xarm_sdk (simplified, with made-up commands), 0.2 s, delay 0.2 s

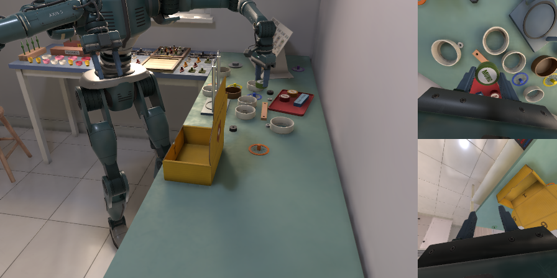R 357 -151 1057, 44 0 -90, 0 100 0, 50. L 404 449 913, 0 0 -100, -98 20 0, 50. Base. Camera 1352 -462 1415, -71 48 -51, 57 82 0
right.set_servo_cartesian([357.3, -151.0, 1057.2, -179.8, 25.9, -179.9])
right.set_gripper_position(383)
left.set_servo_cartesian([404.0, 449.0, 913.1, -179.9, 0.2, -101.8])
left.set_gripper_position(386)
base.move(0.0, 0.0, 0.0)

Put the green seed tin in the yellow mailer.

right.set_servo_cartesian([357.3, -150.9, 1057.4, -179.9, 26.0, -179.9])
left.set_servo_cartesian([399.7, 347.5, 943.4, -180.1, -0.1, -109.0])
left.set_gripper_position(375)
base.move(0.1, -0.1, 0.0)
